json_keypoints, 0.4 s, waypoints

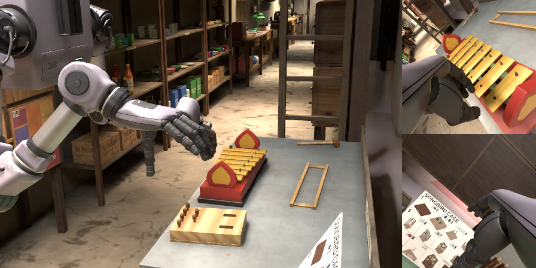R 522 -326 439, 36 1 -93, 92 14 36, 96, tips 15 -12 123, 26 105 124, 5 106 125, -16 106 122, -40 102 103. L 319 478 160, -1 1 -100, -24 -97 0, 25, tips 15 -27 125, 22 -67 126, 5 -66 126, -11 -40 66, -27 -38 60. Base. Camera 820 -1072 728, -31 91 -29, 95 31 -3
{"right": {"points": [478.8, -326.8, 551.0, 468.1, -333.8, 418.3, 575.3, -317.8, 459.5], "thumb": [15.0, -12.1, 123.1], "index": [25.9, 105.4, 124.4], "middle": [5.0, 106.3, 125.3], "ring": [-16.1, 106.2, 121.7], "little": [-39.7, 102.0, 103.2]}, "left": {"points": [320.5, 477.5, 280.1, 313.8, 456.6, 160.0, 324.6, 500.0, 160.2], "thumb": [14.9, -26.7, 124.8], "index": [22.2, -66.8, 125.7], "middle": [5.0, -66.0, 125.6], "ring": [-11.3, -39.6, 65.5], "little": [-27.1, -37.7, 59.5]}, "base": [0.0, 0.0, 0.000]}

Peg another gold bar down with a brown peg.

{"right": {"points": [478.8, -326.7, 550.7, 468.1, -333.8, 418.0, 575.3, -317.8, 459.2]}, "left": {"points": [320.2, 477.8, 279.8, 313.6, 457.2, 159.8, 324.2, 500.2, 160.0], "thumb": [15.0, -27.0, 124.1], "index": [22.1, -66.8, 125.7], "middle": [5.0, -65.9, 125.7], "ring": [-11.5, -39.8, 65.4], "little": [-27.3, -37.6, 59.6]}, "base": [-9.3, -95.5, -0.002]}
